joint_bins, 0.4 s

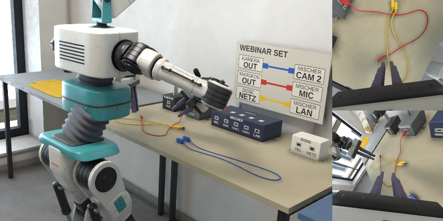R joints 43 68 -61 117 -68 45 4, 397 -114 117, 11 80 -59, 41 -57 -71, 29. L joints 47 50 -57 119 -114 90 -1, 406 185 54, 9 -15 -98, -87 -50 0, 18. Torso joints 354. Base. Camera -942 -1388 641, 68 68 -27, 72 -70 4

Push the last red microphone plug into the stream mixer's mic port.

128 128 128 128 128 128 128 57 126 128 127 127 126 126 129 35 128 128 128 128
